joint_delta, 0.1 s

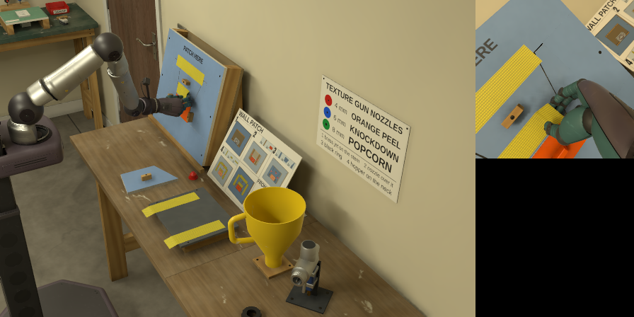R joints 10 58 25 104 9 -62 60, 697 108 235, 78 59 -21, 60 -80 -4, 18, tips 15 32 124, 24 64 125, 6 66 125, -10 40 62, -21 40 57. Torso joints 838. Base. Camera -215 -1934 1334, 42 74 -53, 87 -49 1

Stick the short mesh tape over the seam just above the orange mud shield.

R518496494506479505512498t500500499i500501500m500496500r500500502l501500501 B500500500
